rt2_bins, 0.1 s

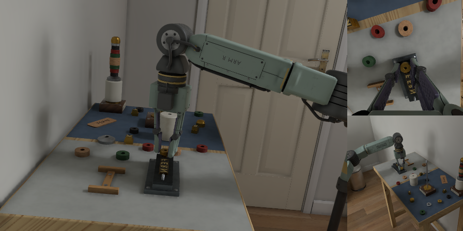R 828 47 914, 0 0 -100, -87 50 0, 23. Base. Camera 1029 792 1219, -26 -92 -28, -96 25 9

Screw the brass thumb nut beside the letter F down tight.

0 129 128 127 128 129 119 229 128 128 128
